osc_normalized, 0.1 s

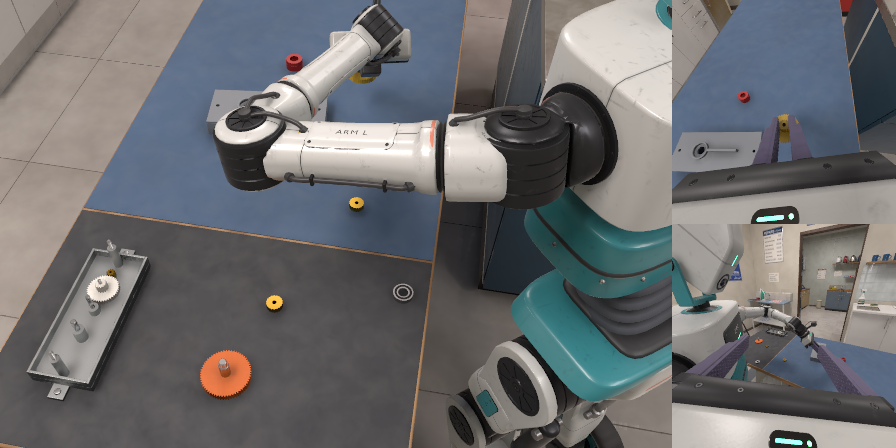R 275 -197 428, 16 97 -19, 97 -19 -16, 128. L 565 143 121, 63 -28 -73, -40 -91 0, 17. Base. Camera -312 654 883, 57 -29 -77, -46 -89 0

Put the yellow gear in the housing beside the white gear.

[0.000, 0.000, 0.000, 0.000, 0.000, 0.000, -1.00, -0.049, 0.145, 0.001, -0.002, -0.006, 0.111, 1.00, 0.000, 0.000, 0.000]
